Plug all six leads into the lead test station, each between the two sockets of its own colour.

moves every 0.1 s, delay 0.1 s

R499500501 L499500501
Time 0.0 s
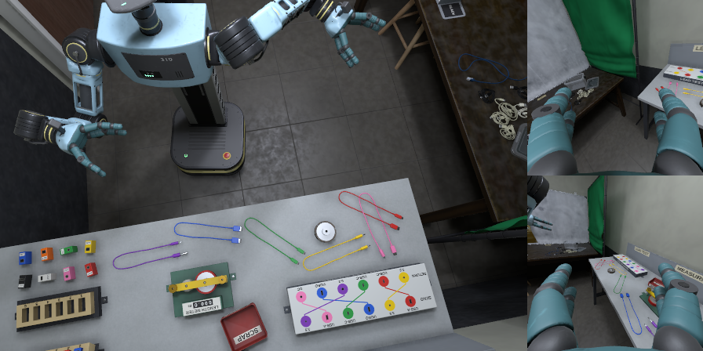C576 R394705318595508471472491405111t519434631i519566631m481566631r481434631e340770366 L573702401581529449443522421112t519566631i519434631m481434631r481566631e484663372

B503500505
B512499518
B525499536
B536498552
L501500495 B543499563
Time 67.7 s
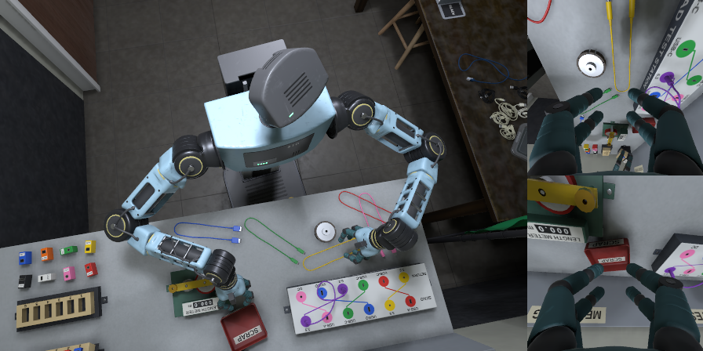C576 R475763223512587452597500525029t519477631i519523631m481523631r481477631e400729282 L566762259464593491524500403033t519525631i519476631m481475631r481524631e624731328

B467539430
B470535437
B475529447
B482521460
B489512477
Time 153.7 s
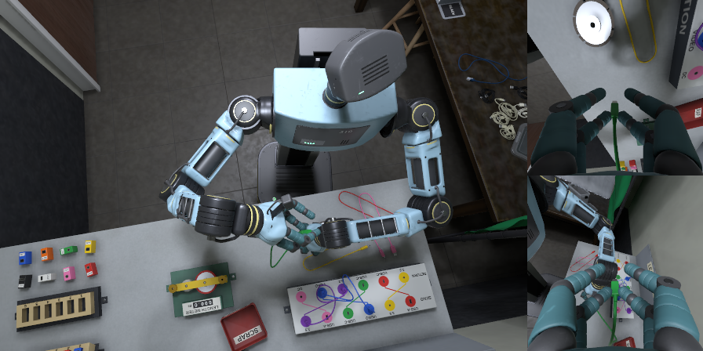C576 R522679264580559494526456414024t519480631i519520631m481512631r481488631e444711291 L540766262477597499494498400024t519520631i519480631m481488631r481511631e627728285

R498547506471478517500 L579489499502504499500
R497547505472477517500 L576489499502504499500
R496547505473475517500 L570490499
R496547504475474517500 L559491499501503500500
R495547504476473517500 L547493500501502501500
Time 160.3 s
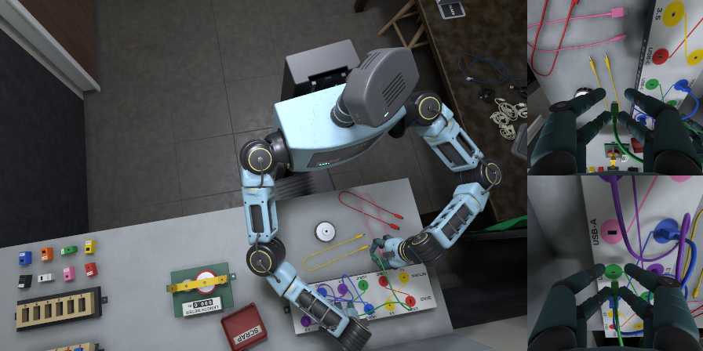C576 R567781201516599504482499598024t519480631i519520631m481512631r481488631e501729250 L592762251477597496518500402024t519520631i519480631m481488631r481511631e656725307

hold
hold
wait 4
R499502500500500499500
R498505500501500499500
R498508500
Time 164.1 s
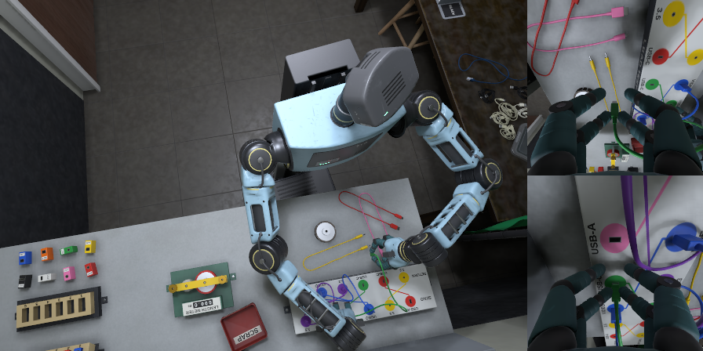C576 R567788201518598506482497598024t519480631i519520631m481512631r481489629e502731251 L592762251477597496518500402024t519520631i519480631m481488631r481511631e656726307

hold
hold
Rt500501500
Rm500485493r500513494
hold
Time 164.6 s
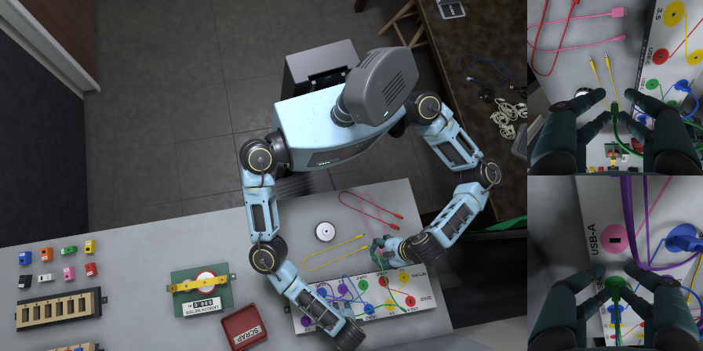C576 R567788201518598506482497598023t519480631i519520631m481512631r481489629e502731251 L592762251477597496518500402024t519520631i519480631m481488631r481511631e656725307

Rt500502500r500513493
hold
hold
hold
hold
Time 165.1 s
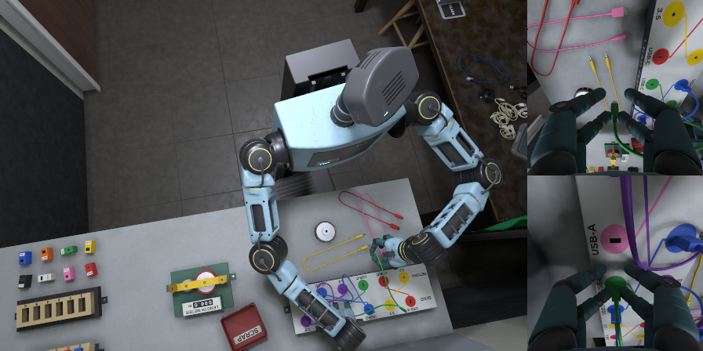C576 R567788201518598506482497598022t519482631i519520631m481513631r481489629e502731251 L592762251477597496518500402024t519520631i519480631m481488631r481511631e656725307

hold
hold
hold
R499500501i500498500m500499500r500496502
R499499501t500504499i500493498m500495498r500501500
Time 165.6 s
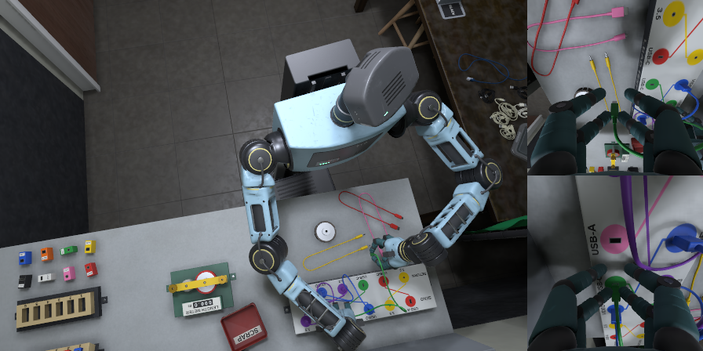C576 R567788201518598506482497598022t519482631i519520631m481512631r481489629e502731251 L592762251477597496518500402024t519520631i519480631m481488631r481511631e656725307

Rt500508497i500488496m500490496r500507498
Rt500501500i500498500m500504500r500497501
Rm500505501r500496502
R500499501m500506501r500495502
R500496501m500503501r500497501
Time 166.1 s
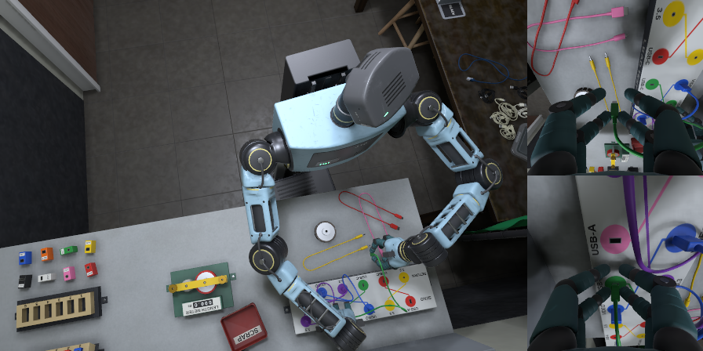C576 R566788200518598506482497598014t519484631i519514630m481515631r481485631e502731251 L592762251477597496518500402024t519520631i519480631m481488631r481511631e656725307

R501492502m500501500r500499500
R501490502m500499500
R501489502
R501489501
R501489501
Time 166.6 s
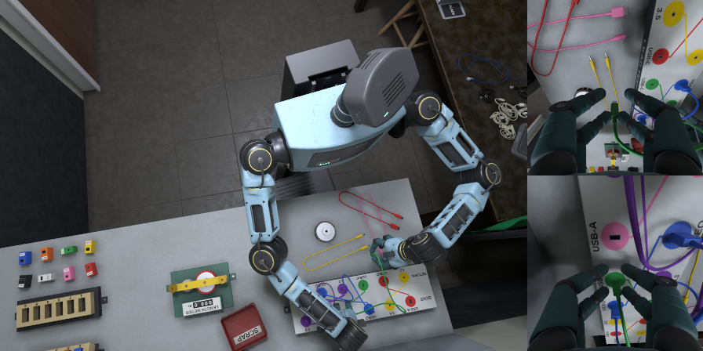C576 R567785201518598506482497598015t519484631i519516631m481517631r481483631e502730251 L592762251477597496518500402024t519520631i519480631m481488631r481511631e656725307

hold
hold
hold
hold
hold
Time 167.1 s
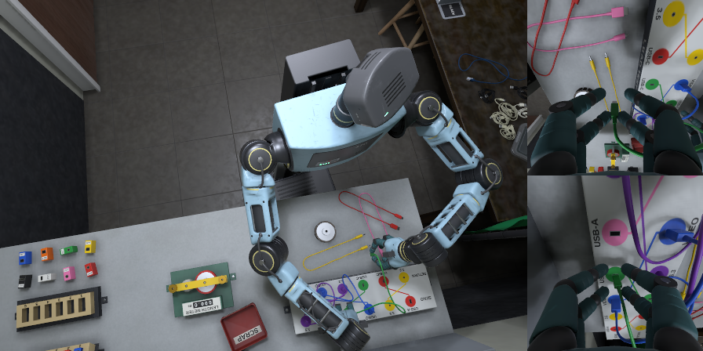C576 R567783201518598506482497598015t519484631i519516631m481517631r481483631e502729251 L592762251477597496518500402024t519520631i519480631m481488631r481511631e656725307

R499499504
R498499506
R498499506
hold
hold
hold
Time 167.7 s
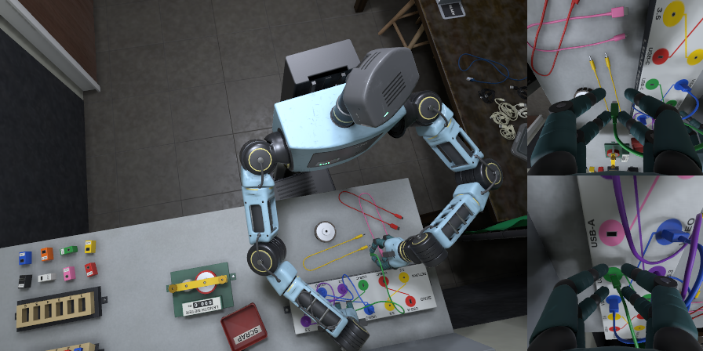C576 R567783202518598506483497598015t519484631i519516631m481517631r481483631e501730251 L592762251477597496518500402024t519520631i519480631m481488631r481511631e656725307

hold
Rt500497500i500504500m500490499r500510499
hold
Rt500497500r500509499
hold
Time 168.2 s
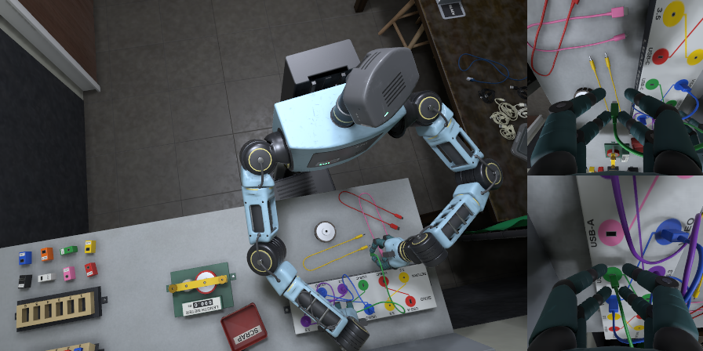C576 R567783202518598506482497598021t519481631i519519631m481510631r481490631e501730251 L592762251477597496518500402024t519520631i519480631m481488631r481511631e656725307

Rm500493498r500507498
Rm500491497r500510497
Rm500488495r500512496
Rm500486494r500514494
Rm500484492r500515493
Rm500482491r500516492
hold
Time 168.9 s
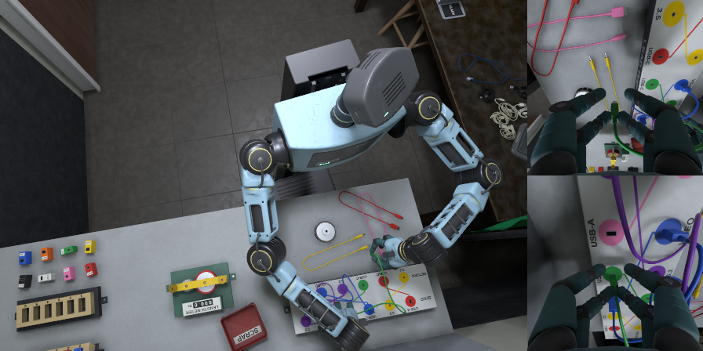C576 R567782202518598506482497598023t519480631i519519631m481508631r481493631e501730251 L592762251477597496518500402024t519520631i519480631m481488631r481511631e656725307

hold
Rm500497498r500502498
Rm500495497r500503498
Rm500493496r500504497
Rm500491496r500507497
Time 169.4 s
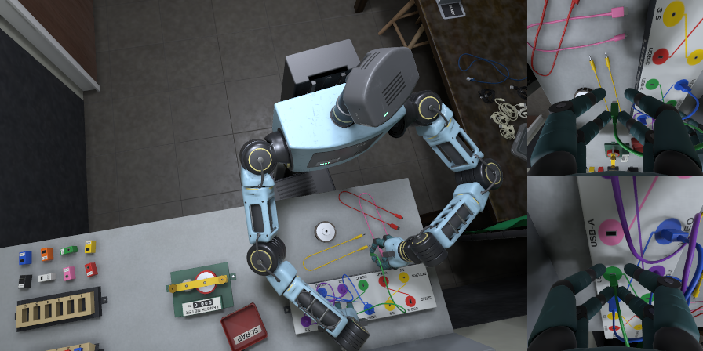C576 R567783202518598506482497598023t519480631i519519631m481509630r481491630e501730251 L592762251477597496518500402024t519520631i519480631m481488631r481511631e656725307

Rm500489495r500509496
R500501500m500487495r500511497
R501502498
R501503498
R500506499
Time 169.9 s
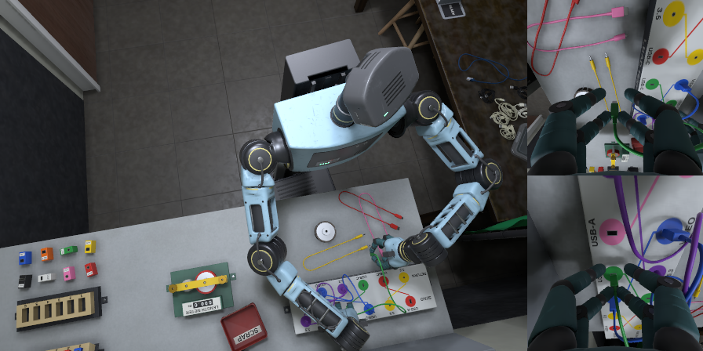C576 R568783201518598506482497598023t519480631i519519631m481508631r481492631e502730251 L592762251477597496518500402024t519520631i519480631m481488631r481511631e656725307

R499508500
R499510501m500497499r500503499
R499511501m500495498r500505498 L499500500
R499513501m500494497r500507497
R498512500m500492497r500508497
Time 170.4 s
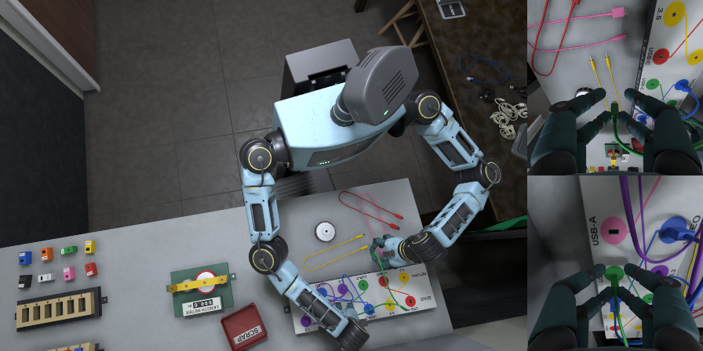C576 R568784201519598506482497598023t519480631i519519631m481509630r481492630e503730251 L591762252477597496518500402024t519520631i519480631m481488631r481511631e656725307

Rm500490497r500510497
Rm500487497r500510497
hold
hold
hold
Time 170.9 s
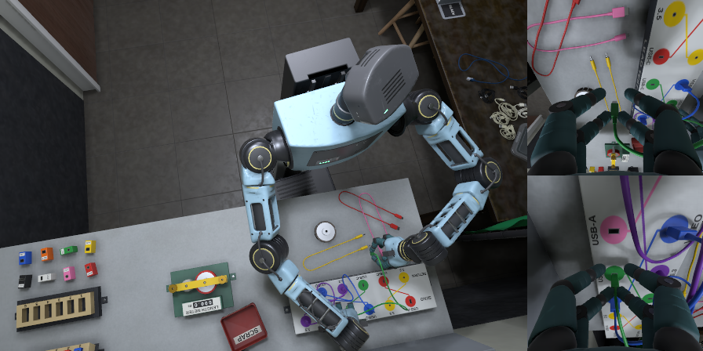C576 R568784201519598506482497598023t519480631i519519631m481508631r481492630e503730251 L592762252477597496518500402024t519520631i519480631m481488631r481511631e656726307

hold
hold
hold
hold
R497508500
hold
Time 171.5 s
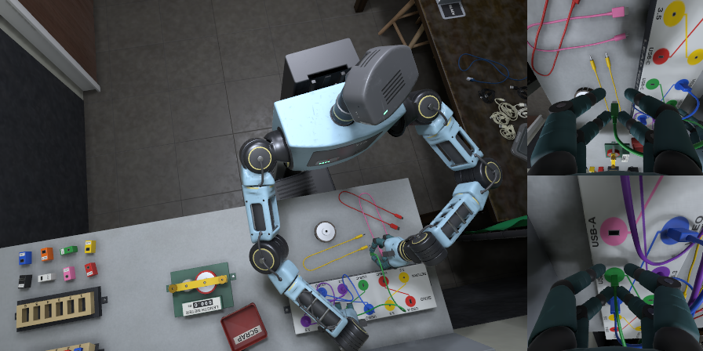C576 R568784201519598506482497598023t519480631i519519631m481508631r481492631e503730251 L591762252477597496518500402024t519520631i519480631m481488631r481511631e656726307

hold
R499508501
hold
R500508501
hold
R499508501
R498508500
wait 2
R498503501t500498500i500503500m500515500r500486500 L499498489
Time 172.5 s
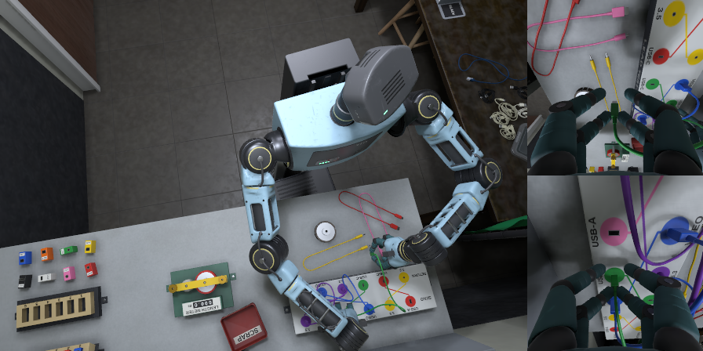C576 R568784201519598506482497598023t519480631i519519631m481508631r481492631e503730251 L591762252477597496518500402024t519520631i519480631m481488631r481511631e656726307

R498498501t500496500i500504500m500520499r500481500 L498497476500500501500
R498496500m500522499r500479500 L497502461
R497492500t500498500m500512499r500487500 L496510452
R494485501m500501500r500498500 L496523450
R490475501r500503500 L496533452
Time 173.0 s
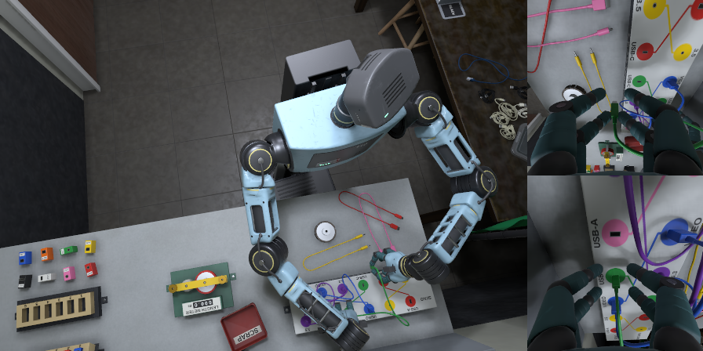C576 R567783201518598506482497598030t519477631i519523631m481527630r481472631e502730251 L591765237476597497518501402024t519520631i519480631m481488631r481511631e649725300

R483461499 L497539461499499499500
R476450498499501501500 L498539472
R476439500497506501500e474479493 L499534483
R482434506494512501500 L499527491
R496444520491522500500 L500518496499500499500
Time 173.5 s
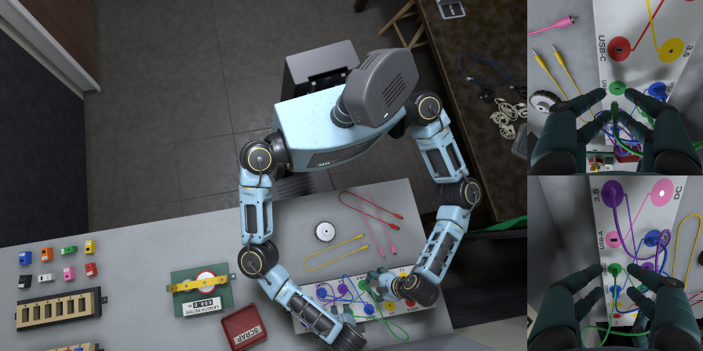C576 R560764200517598502487500599030t519477631i519523631m481524631r481476631e493724248 L590779226477597497519501402024t519520631i519480631m481488631r481511631e640728295

R510461536489529498500
R518485555491534496500
R520503569495535493500
R514516577501532492500
R507521576505528492500
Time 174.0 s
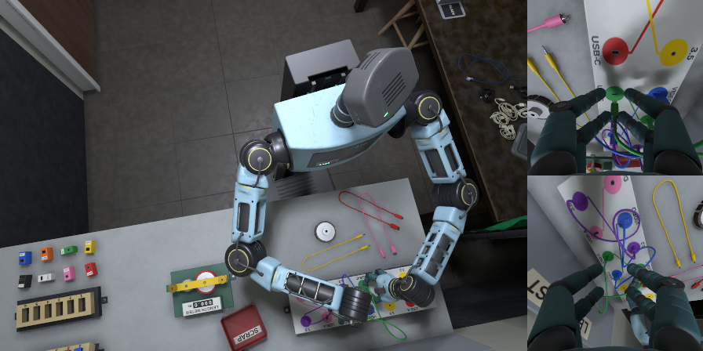C576 R565757219519597484529510595030t519477631i519523631m481524631r481476631e485729251 L590781225477597496518501402024t519520631i519480631m481488631r481511631e639729295

R500519566507522493500
R497516552507517495500
R497510534506510497500
hold
R499502508
